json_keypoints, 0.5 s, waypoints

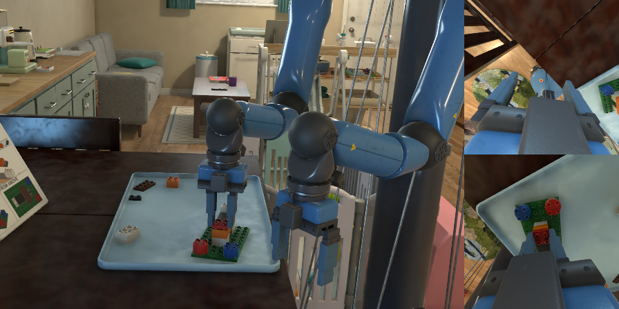R 484 -60 67, 0 0 -100, 63 -78 0, 31. L 536 217 100, 0 0 -100, 0 -100 0, 94. Base. Camera 1182 784 547, -62 -73 -29, -77 64 4
{"right": {"points": [484.5, -60.1, 186.8, 468.5, -40.1, 66.9, 500.5, -79.5, 66.8]}, "left": {"points": [535.7, 217.5, 220.3, 535.7, 160.4, 100.3, 535.6, 274.4, 100.2]}, "base": [0.0, 0.0, 0.000]}

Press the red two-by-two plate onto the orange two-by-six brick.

{"right": {"points": [483.4, -58.9, 176.8, 471.6, -44.0, 56.6, 497.3, -75.6, 57.1]}, "left": {"points": [536.4, 217.6, 220.0, 536.1, 160.5, 100.1, 536.0, 274.5, 100.0]}, "base": [0.4, 0.1, 0.000]}
